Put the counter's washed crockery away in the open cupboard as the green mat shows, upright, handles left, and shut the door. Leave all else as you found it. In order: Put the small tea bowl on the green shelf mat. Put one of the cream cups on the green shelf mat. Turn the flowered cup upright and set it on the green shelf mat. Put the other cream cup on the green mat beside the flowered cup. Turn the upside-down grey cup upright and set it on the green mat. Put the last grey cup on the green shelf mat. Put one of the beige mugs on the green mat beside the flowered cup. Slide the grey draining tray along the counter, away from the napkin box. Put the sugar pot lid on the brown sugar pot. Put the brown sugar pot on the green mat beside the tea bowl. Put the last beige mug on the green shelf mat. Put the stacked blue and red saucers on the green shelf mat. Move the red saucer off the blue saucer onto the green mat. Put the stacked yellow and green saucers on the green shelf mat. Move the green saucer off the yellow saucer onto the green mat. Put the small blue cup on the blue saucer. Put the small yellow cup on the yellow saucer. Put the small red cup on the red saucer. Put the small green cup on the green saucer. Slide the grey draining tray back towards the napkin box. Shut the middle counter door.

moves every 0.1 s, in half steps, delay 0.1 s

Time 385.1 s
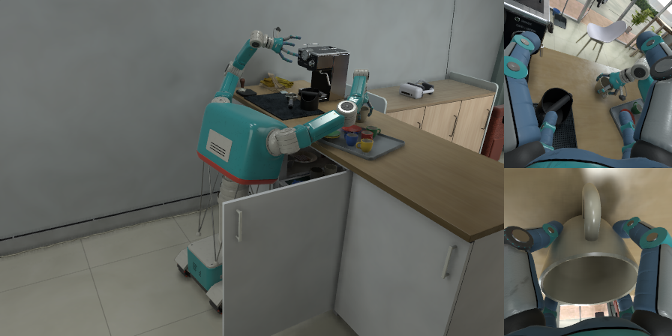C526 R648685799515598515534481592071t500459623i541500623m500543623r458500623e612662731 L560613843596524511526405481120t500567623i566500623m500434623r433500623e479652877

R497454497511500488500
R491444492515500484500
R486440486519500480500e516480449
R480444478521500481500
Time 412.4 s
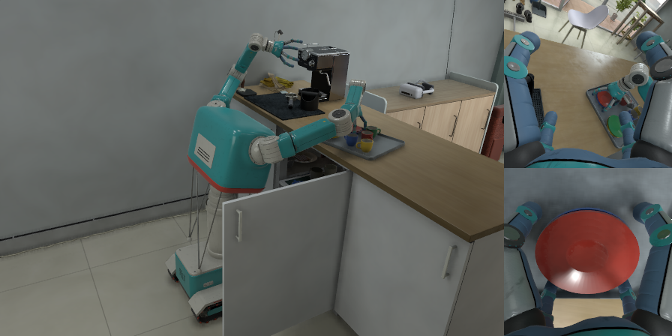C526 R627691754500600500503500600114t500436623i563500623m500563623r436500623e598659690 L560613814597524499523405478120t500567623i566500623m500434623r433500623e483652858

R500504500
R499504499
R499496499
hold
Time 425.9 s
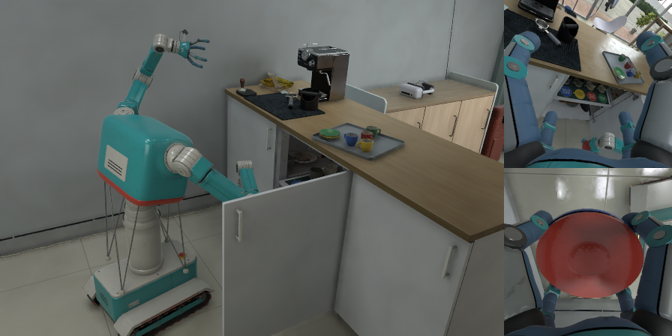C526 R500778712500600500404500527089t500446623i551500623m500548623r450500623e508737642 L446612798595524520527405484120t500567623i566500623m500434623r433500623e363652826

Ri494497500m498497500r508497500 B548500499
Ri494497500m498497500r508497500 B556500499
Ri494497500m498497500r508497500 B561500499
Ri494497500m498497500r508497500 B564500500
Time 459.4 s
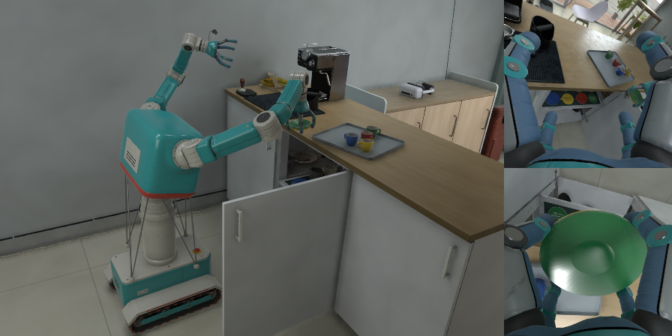C526 R559671705513599505506494600089t500450623i552500623m500552623r452500623e519650646 L479612799597524501524405479120t500567623i566500623m500434623r433500623e402652842

Ri493498500m499493500r507498500
Ri493498500m499493500r507498500
Ri494498500m499493500r507498500
Ri494498500m499493500r507498500
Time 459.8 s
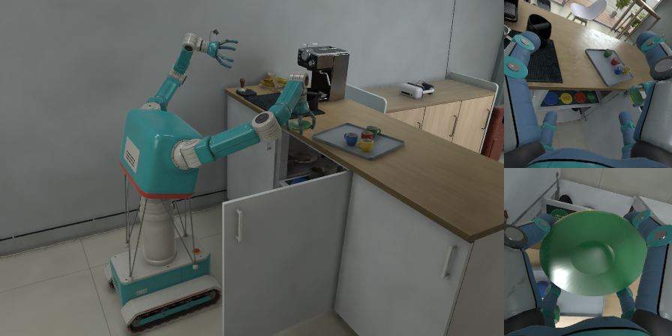C526 R558671704513599505507494600088t500450623i552500623m500552623r452500623e518650646 L479612799597524500523405478120t500567623i566500623m500434623r433500623e402652842

Ri494498500m499493500r507498500
Ri493498500m499493500r507498500
Ri493498500m499493501r507498500
Ri493498500m499494501r507498500
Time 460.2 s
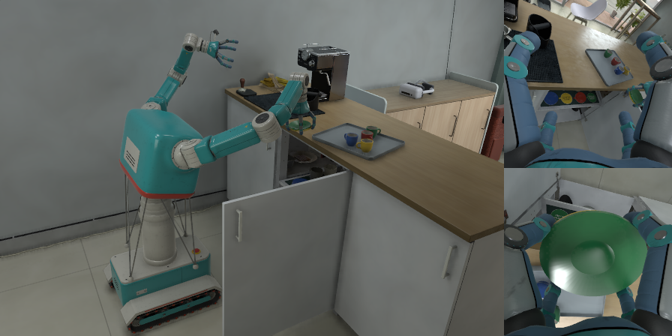C526 R559671704512599505507494600088t500450623i552500623m500552623r452500623e518650646 L480613799597524500523405479120t500567623i566500623m500434623r433500623e402652842

R499492499i494498501m499494501r507498500 L497494497 B500500500
R496478499i494498500m499493500r508498500e507506507 L494480497e500486497
R494458497501500499500i494498500m499493500r508498500e510504513 L493460496501500499500e499470496
R496446496i493498500m499493500r507498500e503484514 L493446496e496458493
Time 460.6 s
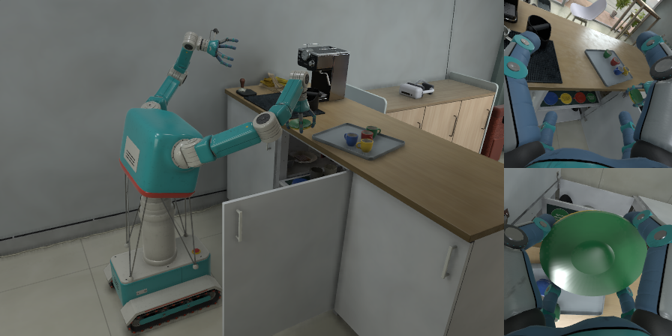C526 R558668704512599505507494600089t500450623i552500623m500552623r452500623e519651646 L479610799597524500523405478120t500567623i566500623m500434623r433500623e403651841

R497444497i493498500m499494500r507498500e496468516 L496444499e498456490
R500454500i493498500m499494500r507498500e493464510 L499456501e498464493
R501462501i493498500m499494500r507498500e493464507 L501462501e497466497
R500466500i494498500m499494500r507498500e494464503 L500464500e494466497
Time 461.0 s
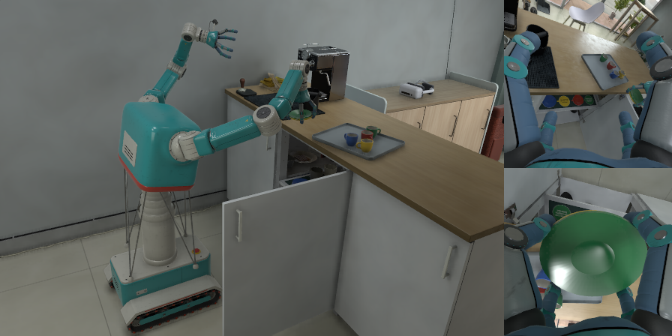C526 R558658704513599506507493600088t500450623i552500623m500552623r452500623e518645649 L479600798597524500523405478120t500567623i566500623m500434623r433500623e402642840

R500474500i494498500m499494500r507498500e496468501 L500474500e493472502
R500490500i494498501m499494501r507498500 L503492503499500501500e499488501
Ri494498501m499494501r507498500 Le499498501
Rt500506500i494498501m499494501r507498500
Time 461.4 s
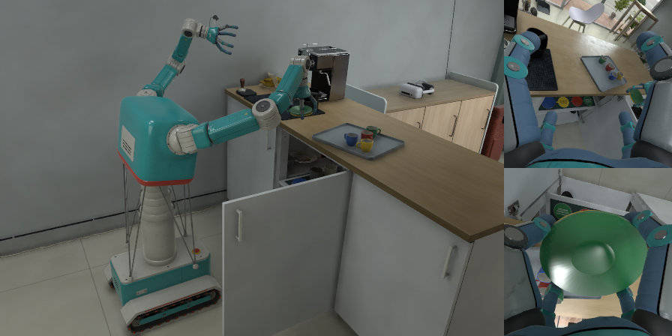C526 R559654704513599506507493600089t500450623i552500623m500552623r452500623e517639649 L480596799597524500524405479120t500567623i566500623m500434623r433500623e401637840

R499494499i493498500m499493500r507498500
R497492497500500500500i493498500m499493500r507498500
Rt500505500i493498500m499493500r507498500
R497496500t500504500i494498500m499494500r508498500 L499496499
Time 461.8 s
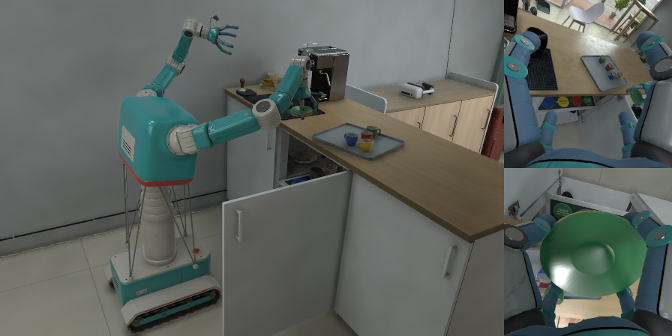C526 R559654704513599506507494600088t500450623i552500623m500552623r452500623e518639649 L480596799597524500524405479120t500567623i566500623m500434623r433500623e401637840

Ri494498500m499494500r508497500
R499500501t500505500i494497500m499494500r507497500 L497496497
R500508503i494497500m499494500r507497500
R500518503i494497500m499494500r507497500
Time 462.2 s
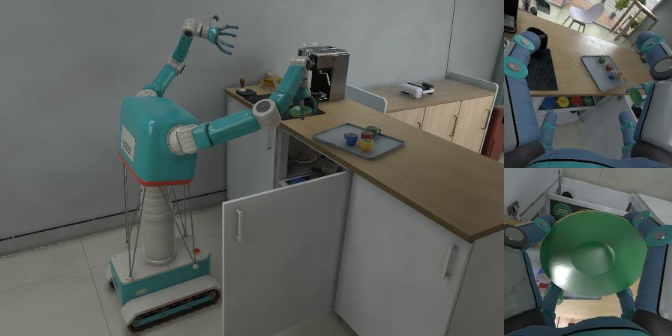C526 R559655704513599506507494600088t500450623i552500623m500552623r452500623e518639650 L480596799597524500524405479120t500567623i566500623m500434623r433500623e401637840

R501528504499498501500i494497500m499494500r507497500
R502540507i494497500m499494500r507497500e511534500
R500552511500498500500i494497500m499494500r507497500e514544497
R499562510500498500500i494497500m499494501r507497500e514550494
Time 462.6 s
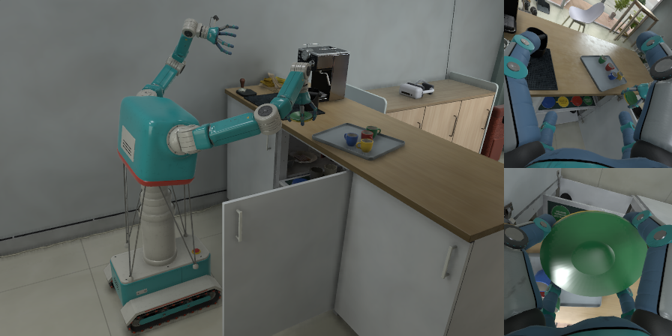C526 R559663706512599505506494600088t500450623i552500623m500552623r452500623e519644649 L480596799597524500524405479120t500567623i566500623m500434623r433500623e401636840

R496570510499496501500i494497500m499494501r508497500e513554493
R495580511500496503500i494497500m499494501r508497500e513558496
R492588511500496503500i494497500m499494500r508497500e510568493
R487598510499494501500i494497500m499494500r507497500e507576490
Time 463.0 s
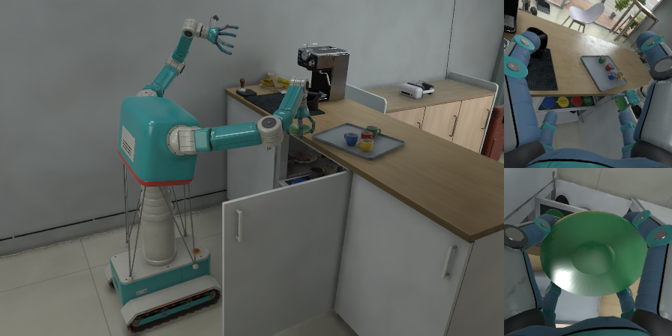C526 R559683709510599505503495600088t500450623i552500623m500552623r452500623e522659647 L480596799597524500524405479120t500567623i566500623m500434623r433500623e401637840

R483604509500494500500i494497500m499494500r507497500e504578487
R476612505499494501500i494497500m499494500r507497500e500588489
R472616503500494503500i494497500m499494500r508497500e494596489
R462618499500494503500i494497500m499494500r508497500e487600487
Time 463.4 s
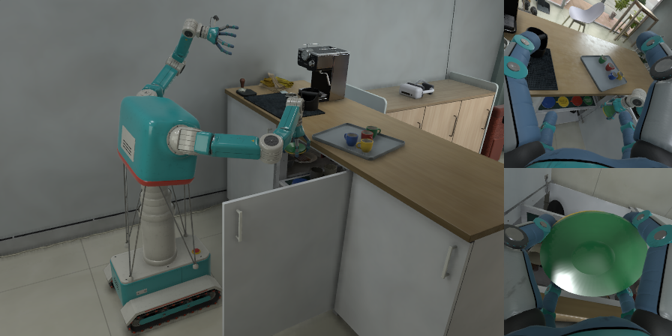C526 R555704710509599504499496600088t500450623i552500623m500552623r452500623e523673645 L480596799597524500524405479120t500567623i566500623m500434623r433500623e401637840

R453622497497496503500i494497500m499494500r508497499e479604485
R448620494497496503500i494497500m499494500r507497499e471604484
R440620490i494497500m499494500r507497499e462608482
R432616484500500503500i494497500m499494500r507497500e452608478
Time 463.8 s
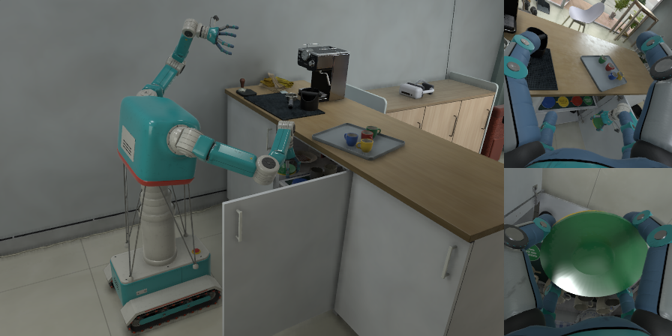C526 R545731709507600504496497600088t500450623i552500623m500552623r452500623e518695642 L480596799597524500524405479120t500567623i566500623m500434623r433500623e401636840

R425608480499504504500i494497500m499494500r507497500e443604478
R422602474497508503500i494497500m499495500r507497500e433598477
R422590472497510503500i494497501m499495501r507497500e426590476
R420582467499512504500i494497501m499494501r508497500e420584473
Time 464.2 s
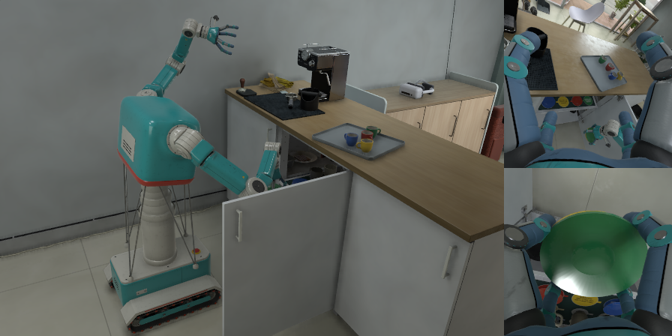C526 R529754705505600502500498600088t500450623i552500623m500552623r452500623e506717638 L480596799597524500524405479120t500567623i566500623m500434623r433500623e401636840

R423570465500516503500i494497501m499494501r508497500e418576473
R429558462499518501500i494497500m499494500r507497500e416564472
R433546460497520503500i494497500m499494500r507497500e418552473
R439538460497522503500i494497500m499494500r507497500e420542473
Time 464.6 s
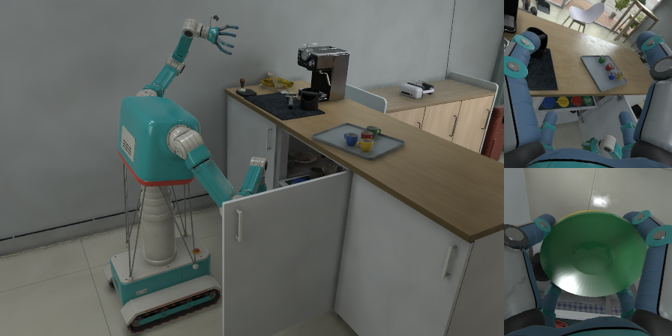C526 R513770697503600501513499599088t500450623i552500623m500552623r452500623e488734632 L480596799597524500524405479120t500567623i566500623m500434623r433500623e401637840

R446530461499520501500i494497500m499494500r507497500e425536474
R453524463499520501500i494497500m499494500r507497500e429528476
R460518464500518503500i494497500m499494500r507497500e436522480
R465512467500516503500i494497500m499494500r508497500e443516481
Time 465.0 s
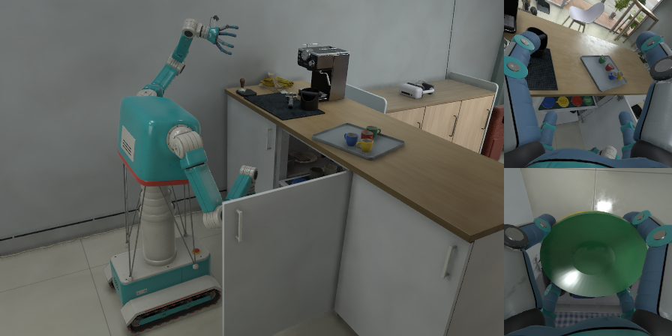C526 R502776689501600500528500596088t500450623i552500623m500552623r452500623e472741626 L480596799597524500524405479120t500567623i566500623m500434623r433500623e401636840

R471508472499514501500i494497500m499494500r508497500e453512485
R480504478500512500500i494497500m499494500r508497500e464506488
R484502485500508500500i494497500m499494501r507497500e473504491
R490500490500506500500i494497500m499494501r507497500
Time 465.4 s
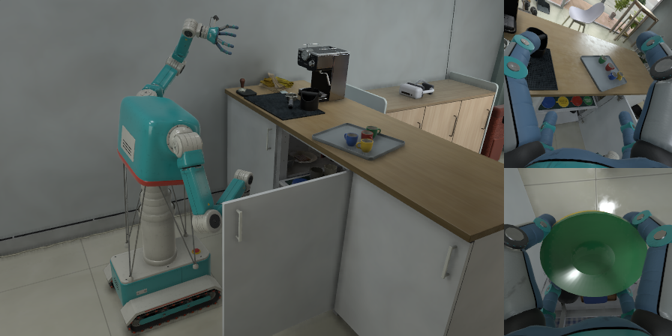C526 R497779683500600500537500593088t500450623i552500623m500552623r452500623e462744623 L480596799597524500524405479120t500567623i566500623m500434623r433500623e401636840

Ri494497500m499494501r507497500
Ri494498500m499494500r508497500
R499496499i494498500m499494500r508497500
Ri494498500m499494500r508497500
Ri494497500m499494500r508497500
Ri494497500m499494500r507497500
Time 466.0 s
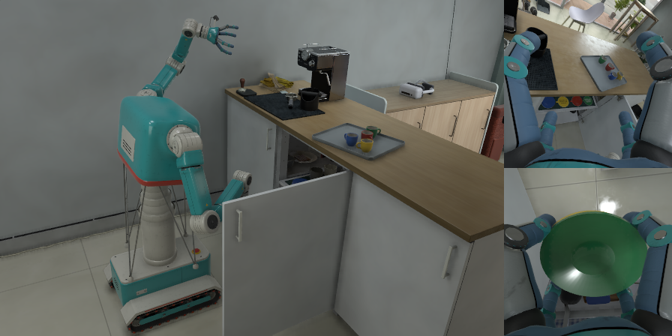C526 R496779682500600500539500592088t500450623i552500623m500552623r452500623e459744622 L480596799597524500524405479120t500567623i566500623m500434623r433500623e401636840

Ri494497500m499494500r507497499
Ri494497500m499494500r508497499 B501500500
Ri494497500m499494500r508497499 B503500501
R500498500i494497500m499494500r507497500 B505500501
Ri494497500m499494500r507497500 B506500502
Ri494497500m499494500r507497500 B507500503
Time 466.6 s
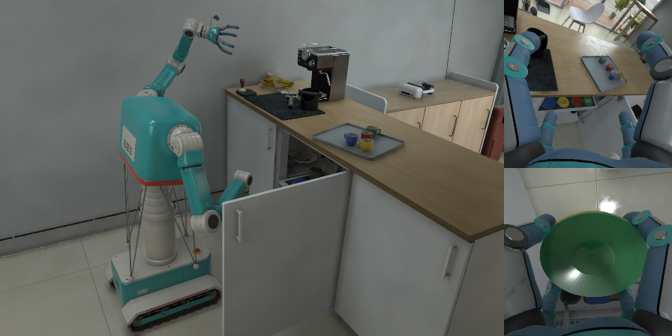C526 R497779683500600500539500592088t500450623i552500623m500552623r452500623e460744623 L481596799597524500524405479120t500567623i566500623m500434623r433500623e402636840

Ri494497500m499495500r507497500 B508500504
Ri494497500m499495500r507497500 B509500505
Ri494497501m499494501r508497500 B510500505
Ri495497501m499494501r508497500 B511500504
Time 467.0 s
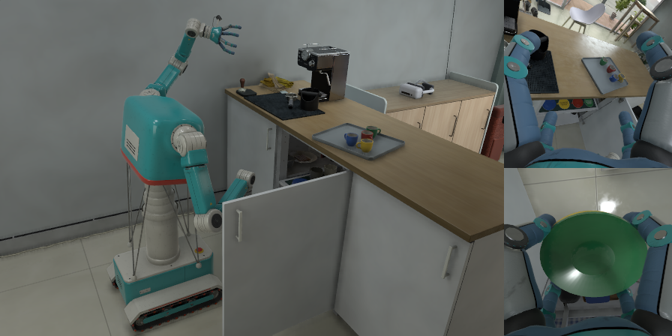C526 R500779685500600500539500592088t500450623i552500623m500552623r452500623e464744625 L483596802597524500524405479120t500567623i566500623m500434623r433500623e404636842

Ri495497501m499494501r508497500 B511501504
Ri494497500m499494500r507497500 B510501504
Ri494498500m499494500r507497500 B510501502
Ri494498500m499494500r507497500 B509501501
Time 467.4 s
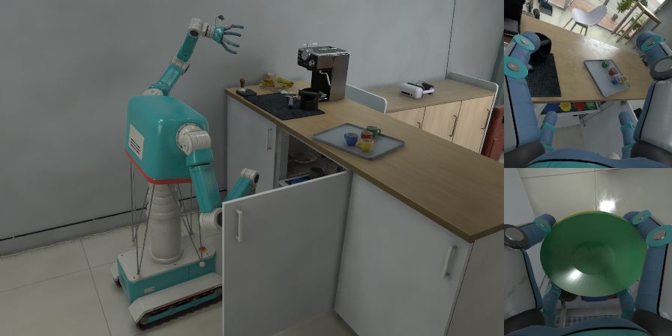C526 R504779688500600500537500593088t500450623i552500623m500552623r452500623e469744627 L486596805597524502524405479120t500567623i566500623m500434623r433500623e407636844

Ri494498500m499494500r507497500 B508501501
Ri494498500m499494500r507497500 B508501502
Ri494498500m499494500r508497500 B507501501
Ri495498500m499494501r508497500 B505501500
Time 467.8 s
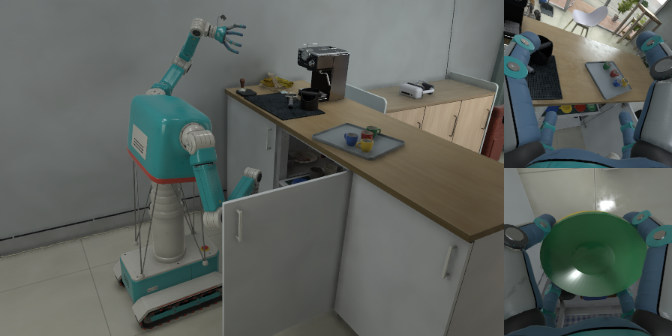C526 R507779691500600500537500593088t500450623i552500623m500552623r452500623e472744630 L489596807597524502524405479120t500567623i566500623m500434623r433500623e409636846

Ri495498500m499494501r508497500 B503502500
Ri494498500m499494501r507497500
Ri494498500m499494500r507497500 B501502500
Ri494498500m499494500r507497500 B502502500
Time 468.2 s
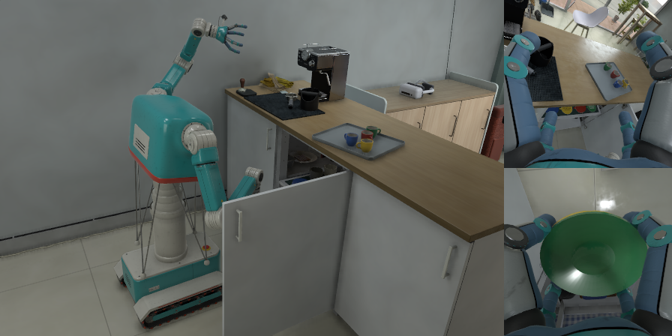C526 R509779692500600500537500593088t500450623i552500623m500552624r452500623e474744631 L490596808597524502524405479120t500567623i566500623m500434623r433500623e410636847

Ri494498500m499494500r508497499 B503502501
Ri495498500m499494500r508497499 B504502501
Ri495498500m499494500r508497499 B506502501
Ri494498500m499494500r507497500 B508502501
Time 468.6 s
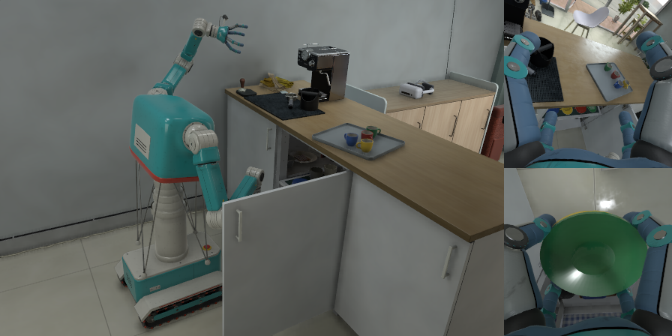C526 R510779693500600500536500593088t500450623i552500623m500552623r452500623e475744631 L491596809597524503524405479120t500567623i566500623m500434623r433500623e411636847

Ri494498500m499494500r507497500 B509502501
Ri494498500m499494500r507497500 B509502500
Ri494498500m499494500r507497500 B509502499
Ri495498500m499494500r507497500 B510502500
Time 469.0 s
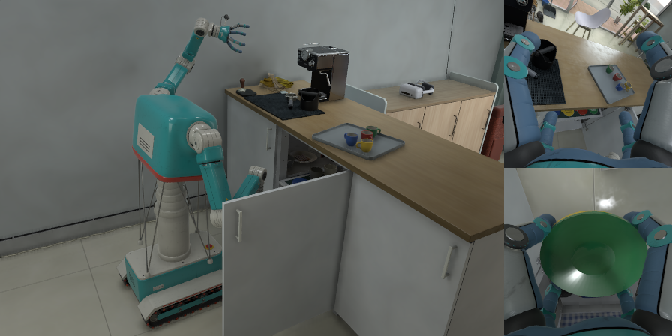C526 R513779695500600500536500593088t500450623i552500623m500552623r452500623e480744634 L493596811597524503524405479120t500567623i566500623m500434623r433500623e414636850

Ri495498500m499494500r508497500 B511502501
Ri495498500m499494500r508497500 B510502500
Ri494498501m499495501r508497500 B509502500
Ri494498501m499495501r507497500 B509502500
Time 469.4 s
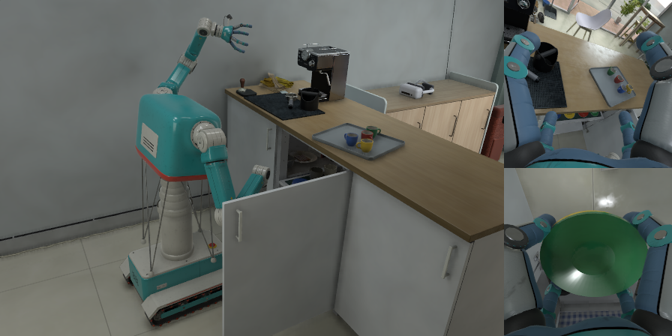C526 R517779698500600500535500594088t500450623i552500623m500552623r452500623e483744636 L496596814597524504525405480120t500567623i566500623m500434623r433500623e416636851

Ri494498500m499494500r507497499 B508502501
Ri494498500m499494500r507497500 B506502502
Ri494498500m499494500r507497500 B505502502
Ri494498500m499494500r507497500 B504502502
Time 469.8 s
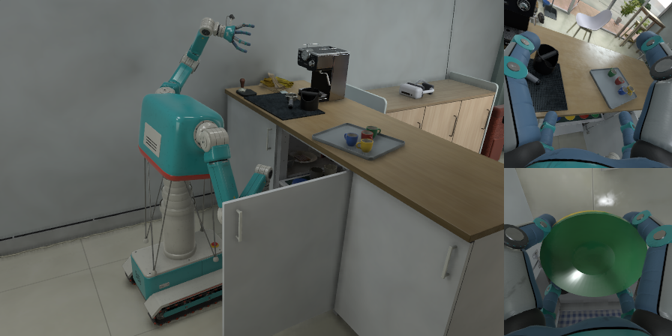C526 R520779700500600500535500594088t500450623i552500623m500552623r452500623e486744638 L499596816597524504525405480120t500567623i566500623m500434623r433500623e418636853

Ri495498500m499494501r508497500
Ri495498500m499494501r508497500
Ri495498500m499494500r508497499 B501503502
Ri494498500m499494500r507497500 B502503503
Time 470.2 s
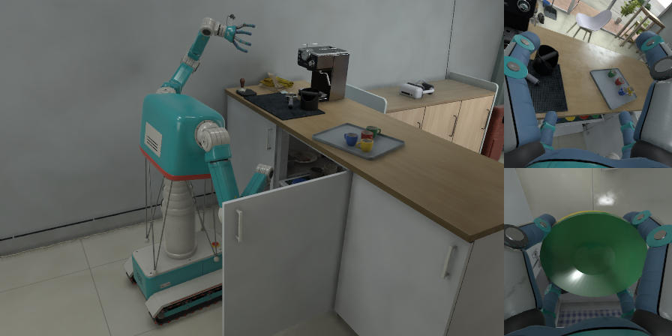C526 R521779700500600500535500594088t500450623i552500623m500552623r452500623e487744639 L499596816597524504524405480120t500567623i566500623m500434623r433500623e419636854

Ri494498500m499494500r507497500 B503503503
Ri494498500m499494500r507497500 B504503502
Ri494498500m499494500r508497500 B505503501
Ri495498500m499494500r508497499 B506503500
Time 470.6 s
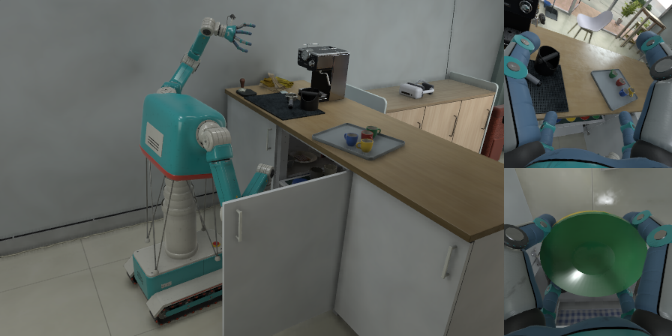C526 R522779702500600500534500594088t500450623i552500623m500552623r452500623e488744640 L500596817597524505525405480120t500567623i566500623m500434623r433500623e419636854

Ri495498500m499494500r508497499 B507503500
Ri495498500m499494500r508497499 B508503500
Ri494498500m499494500r507497500 B508503500
Ri494498500m499495500r507497500 B509503500
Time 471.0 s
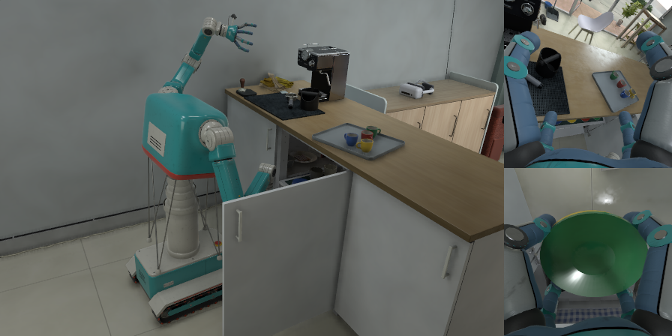C526 R525779704500600500534500594088t500450623i552500623m500552623r453500623e492744642 L502596820597524505525405480120t500567623i566500623m500434623r433500623e421636856

Ri494498500m499495500r507497500 B509503501
Ri494498501m499494501r507497500 B510503500
Ri495498501m499494501r507497500 B511504501
Ri495498500m499494501r507497500 B511504501
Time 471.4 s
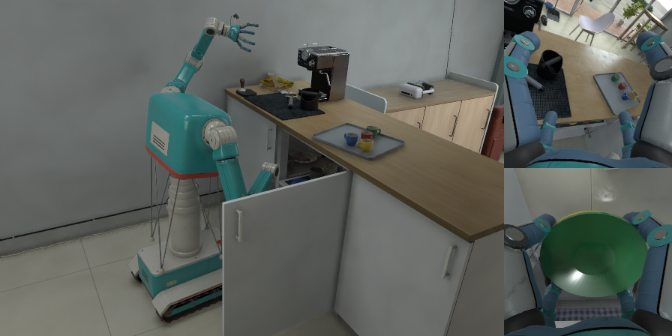C526 R528779706500600500533500594088t500450623i552500623m500552623r452500623e495744644 L504596822597524506525405480120t500567623i566500623m500434623r433500623e423636858

Ri494498500m499494500r507497500 B511504500
Ri494498500m499494500r507497500 B511504500
Ri494498500m499494500r508497500 B511504500
Ri495498500m499494500r508497500 B511504500
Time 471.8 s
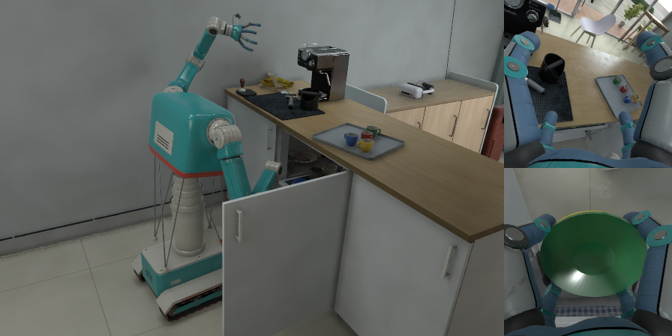C526 R532779710500600500532500595088t500450623i552500623m500552623r452500623e500744647 L507596825597524507525405480120t500567623i566500623m500434623r433500623e426636860

Ri495498500m499494500r508497500 B511504500
Ri495498500m499494500r507497500 B511504500
Ri494498500m499494501r507497500 B510504500
Ri494498500m499494501r507497500 B510504499
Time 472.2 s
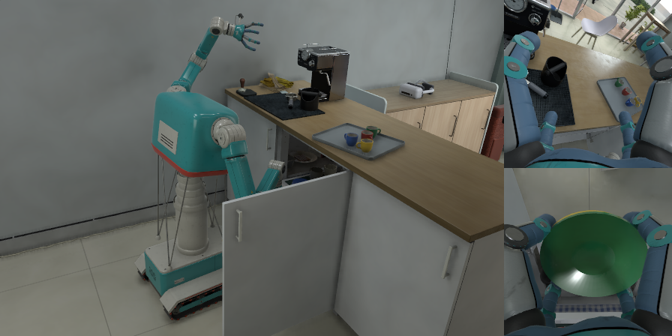C526 R536779714500600500531500595088t500450623i552500623m500552623r452500623e505744651 L511596829597524508525405481120t500567623i566500623m500434623r433500623e429636863

Ri494498500m499494500r507497499 B510505500
Ri495498500m499494500r508497499 B509505500
Ri495498500m499494500r508497500 B508505499
Ri495498500m499494500r507497500 B508505500
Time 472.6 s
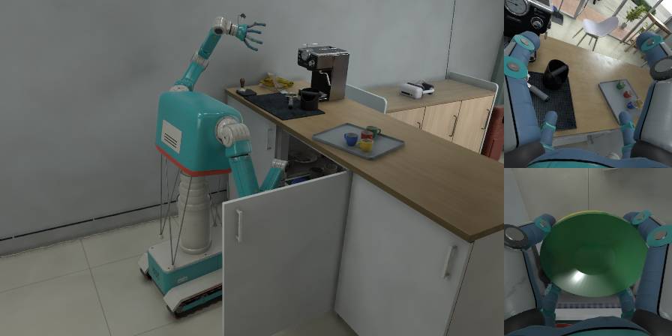C526 R539779716500600500531500595088t500450623i552500623m500552623r452500623e508744653 L513596831597524508525405481120t500567623i566500623m500434623r433500623e431636865

Ri494498500m499494500r507497500 B507505500
Ri494498500m499494500r507497500 B506505500
Ri494498501m499494501r507497500 B505505500
Ri495498501m499494501r507497500 B505505501
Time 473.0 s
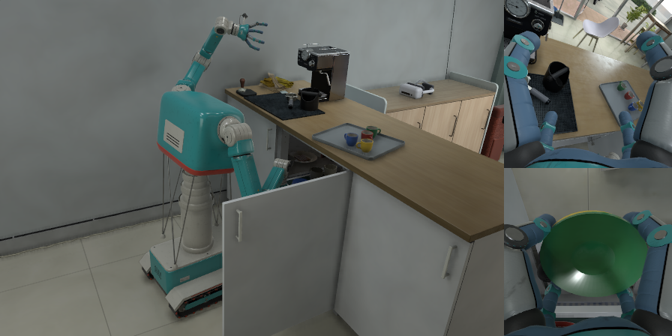C526 R541779718500600500531500595088t500450623i552500623m500552623r452500623e511744655 L515596832597524508525405481120t500567623i566500623m500434623r433500623e434636866

Ri495498501m499494501r508497500
Ri494498500m499494500r508497500 B502505501
Ri494498500m499494500r507497500
Ri494498500m499494500r507497500 B502505501
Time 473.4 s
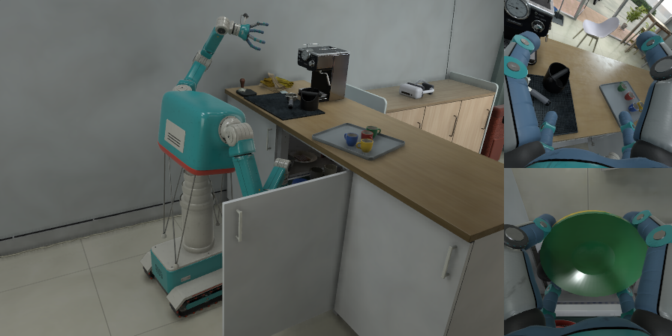C526 R543779718500600500531500595088t500450623i552500623m500552623r452500623e512744655 L516596833597524508525405481120t500567623i566500623m500434623r433500623e435636867

Ri494498500m499494500r507497500 B503505502
Ri494498500m499494500r508497500 B504505502
Ri495498500m499494500r508497499 B505505503
Ri495498500m499494500r508497499 B506505502
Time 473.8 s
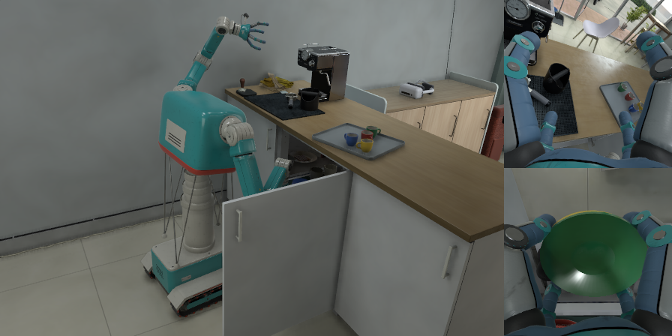C526 R543779719500600500531500595088t500450623i552500623m500552623r452500623e513744656 L517596834597524508525405481120t500567623i566500623m500434623r433500623e435636868

Ri495498500m499494500r508497499 B508505501
Ri494498500m499494500r507497500 B509505501
Ri494498500m499494500r507497500 B510505499
Ri494498500m499494500r507497500 B511506499
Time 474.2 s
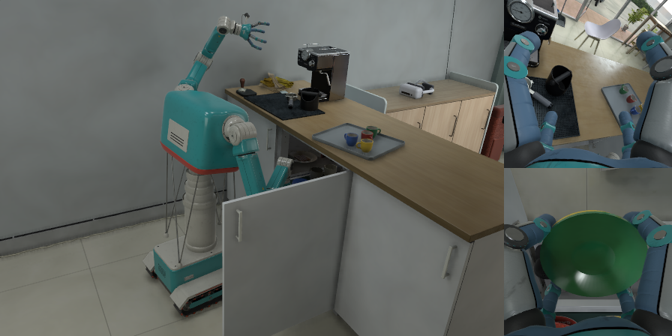C526 R547779722500600500529500596088t500450623i552500623m500552623r452500623e517744659 L519596837597524510526405481120t500567623i566500623m500434623r433500623e437636870

Ri494498500m499494501r507497500 B511506499
Ri495498500m499494501r507497500 B511506499
Ri495498500m499494501r507497500 B510506498
Ri495498500m499494500r508497500 B510506498
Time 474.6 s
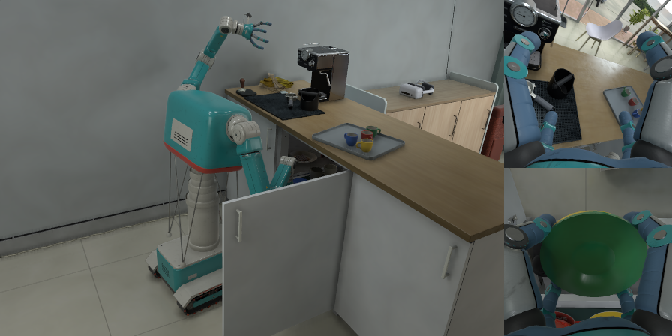C526 R550779725500600500529500596088t500450623i552500623m500552623r452500623e520744662 L521596840596524510526405481120t500567623i566500623m500434623r433500623e439636872

Ri494498500m499494500r508497500 B510506498
Ri494498500m499494500r507497500 B509506499
Ri494498500m499494500r507497500 B507506498
Ri495498500m499494500r507497500 B505506499
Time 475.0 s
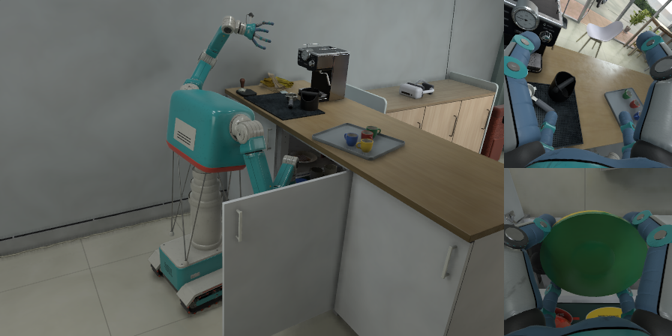C526 R553779728500600500528500596088t500450623i552500623m500552623r452500623e524744664 L524596842596524511526405481120t500567623i566500623m500434623r433500623e441636874

Ri495498500m499494500r508497499 B504506499
Ri495498500m499494500r508497499
Ri495498500m499494500r508497499
Ri494498500m499494500r507497500 B502506500
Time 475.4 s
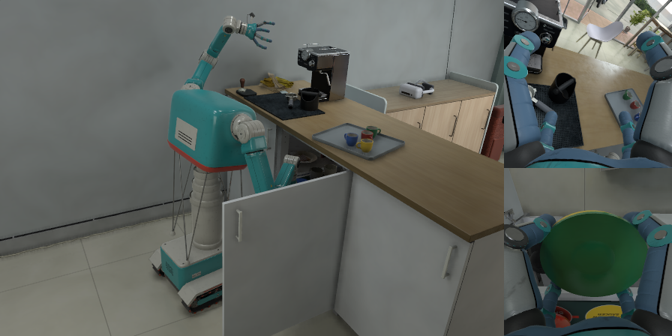C526 R554779729500600500529500596088t500450623i552500623m500552623r453500623e525744665 L526596843596524511526405481120t500567623i566500623m500434623r433500623e443636875

Ri494498500m499495500r507497500
Ri494498500m499495500r507497500
Ri495498501m499494501r507497500
Ri495498501m499494501r507497500
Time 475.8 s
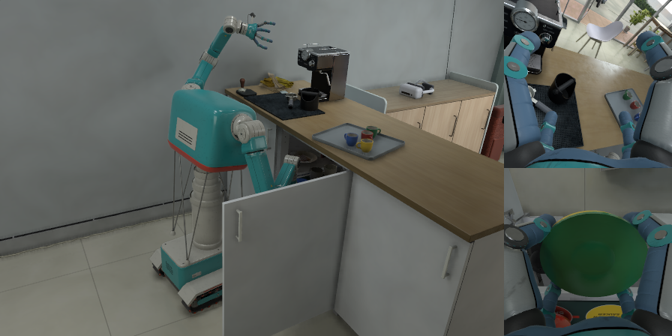C526 R554779729500600500529500596088t500450623i552500623m500552623r452500623e525744665 L526596843596524511526405481120t500567623i566500623m500434623r433500623e443636875

Ri495498500m499494501r507497500
Ri494498500m499494500r507497500
Ri494498500m499494500r507497500
Ri494498500m499494500r508497500
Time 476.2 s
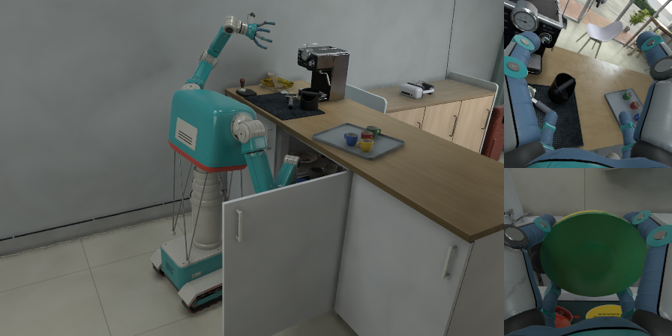C526 R554779729500600500529500596088t500450623i552500623m500552623r452500623e525744665 L526596843596524511526405481120t500567623i566500623m500434623r433500623e443636875

Ri495498500m499494500r508497500
Ri495498500m499494500r508497500
Ri495498500m499494500r507497500
R506498506i494498500m499494500r507497499e511498503 B500500500
R519498515i494498500m499494500r507497499e534492508
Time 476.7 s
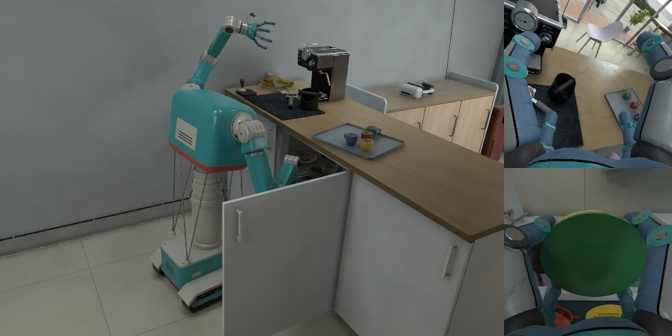C526 R554779729500600500529500596088t500450623i552500623m500552623r452500623e525744665 L526596843596524511526405481120t500567623i566500623m500434623r433500623e443636875

R534498528i494498500m499494501r507497500e558484515
R547498540i495498500m499495501r507497500e568480524
R556498546i495498500m499494500r507497500e559484540
R559498549i495498500m499494500r508497500e548490552
